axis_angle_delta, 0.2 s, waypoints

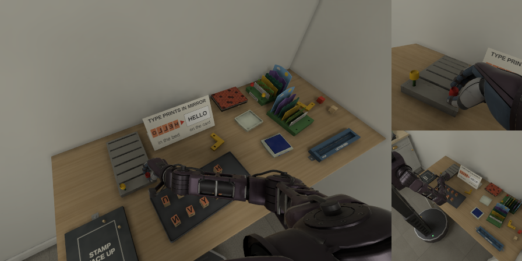R 452 30 56, 16 46 -88, 97 9 22, 18, tips 13 25 105, 20 55 106, 5 55 106, -9 34 55, -18 33 50. Base. Camera 120 -29 698, 57 -22 -79, -36 -93 0

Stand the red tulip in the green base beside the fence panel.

position: 0.0 0.0 0.0; gripper: 0.0; thumb: 0.0 0.3 0.0; index: 0.0 -0.6 0.0; middle: 0.0 -0.6 0.0; little: 0.0 0.0 0.0
base: 0.0 0.0 0.0
